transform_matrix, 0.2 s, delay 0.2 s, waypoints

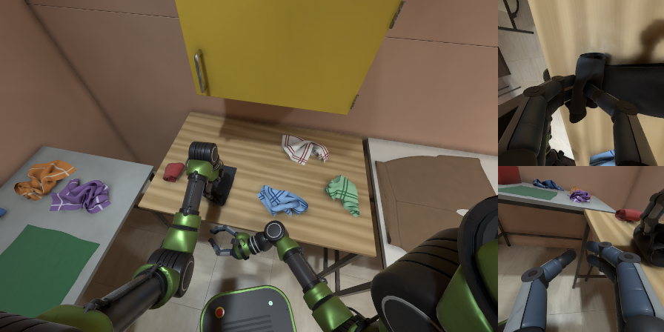R 367 80 800, 48 85 -21, 87 -42 26, 14, tips 0 -16 145, 12 15 147, -12 15 147. L 536 79 828, -30 22 -93, 76 -54 -37, 7, tips 0 11 144, 12 -13 147, -12 -14 147. Base. Head -9 54. Camera 105 -11 1595, 57 -9 -81, -15 -99 0
right matrix: -0.130 0.869 0.477 0.367 0.304 -0.422 0.854 0.080 0.944 0.256 -0.210 0.800; gripper: 0.014; thumb: 0.000 -0.016 0.145; index: 0.012 0.015 0.147; middle: -0.012 0.015 0.147
left matrix: 0.580 0.756 -0.303 0.536 0.814 -0.537 0.221 0.079 0.005 -0.375 -0.927 0.828; gripper: 0.007; thumb: 0.000 0.011 0.144; index: 0.012 -0.013 0.147; middle: -0.012 -0.014 0.147
base: 0.000 0.000 0.000
head: -0.152 0.951

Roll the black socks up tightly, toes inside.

right matrix: -0.131 0.869 0.476 0.367 0.304 -0.422 0.854 0.080 0.944 0.257 -0.209 0.800; thumb: 0.000 -0.017 0.146; index: 0.012 0.015 0.146; middle: -0.012 0.015 0.146
left matrix: 0.581 0.649 -0.491 0.543 0.814 -0.461 0.353 0.073 0.003 -0.605 -0.797 0.828; gripper: 0.000; thumb: 0.000 0.008 0.142; index: 0.012 -0.008 0.145; middle: -0.012 -0.010 0.145
head: -0.152 0.949
